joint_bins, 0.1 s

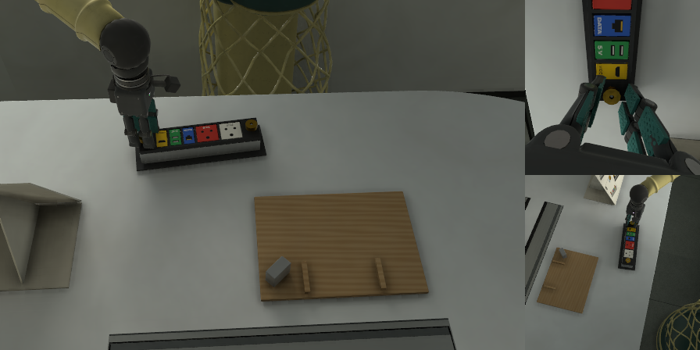R joints 143 74 33 117 99 79 -31, 602 -470 72, 1 0 -100, 92 -39 1, 32. Torso joints 779. Base. Camera 1429 -487 969, -58 20 -79, 29 96 2

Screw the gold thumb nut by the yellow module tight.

127 128 129 128 128 128 103 73 128 128 128 128
